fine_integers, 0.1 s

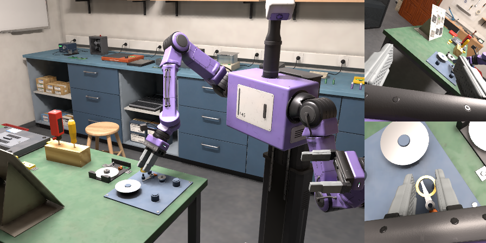R 543 -157 60, 62 5 -78, 9 -100 0, 32. L 368 456 257, 78 -62 -7, -56 -75 36, 94. Base. Camera 1106 973 698, -52 -79 -34, -84 55 0
54337,-15700,6048,-29363,-1295,-10274,3161,36761,45602,25739,18822,-2848,15395,9400,0,0,0

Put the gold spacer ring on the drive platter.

58584,-21035,6035,-29370,-1291,-10328,2556,36760,45626,25720,18825,-2844,15397,9400,-1,0,0
